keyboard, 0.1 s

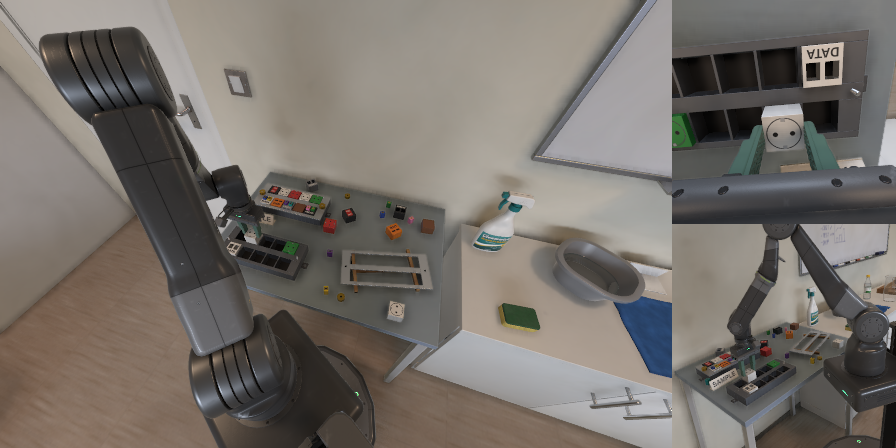R -287 664 524, 0 100 0, -95 -1 31, 41. Base. Head -43 50. Camera 737, 0 76 64, 100 0 0

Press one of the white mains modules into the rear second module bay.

> x11
